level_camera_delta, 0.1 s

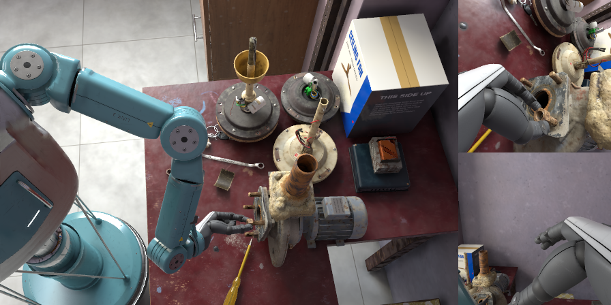R -271 700 -6, 40 60 69, 90 -40 -17, 96, tips 15 -12 123, 21 106 124, 4 106 125. L 43 1104 312, 99 14 6, 15 -71 -68, 9, tips 13 -31 124, 15 -63 125, 7 -45 63. Camera 1256, 0 91 41, 100 0 0

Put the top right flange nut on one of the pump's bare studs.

R500500500 L501500500489498500501t500501500i501498500m500500500
